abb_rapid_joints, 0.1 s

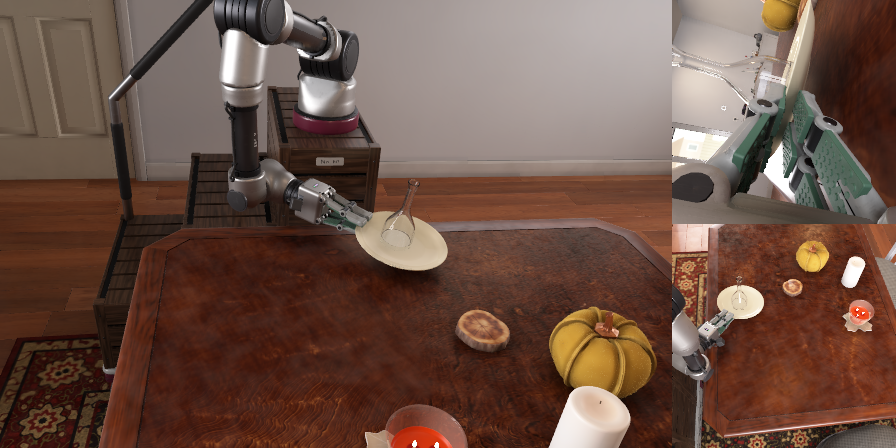R joints 122 63 121 95 83 87, 275 -511 62, 79 -60 -12, -9 7 -99, 10. Camera 15 -1547 695, 17 84 -52, 99 -16 7
MoveAbsJ [122.4,62.9,120.5,95.2,83.2,87.2], vmax, fine, tool0;
g_MoveTo 10.2;

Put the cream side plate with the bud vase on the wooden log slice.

MoveAbsJ [119.1,62.0,119.6,99.8,86.3,89.1], vmax, fine, tool0;
g_MoveTo 0.4;
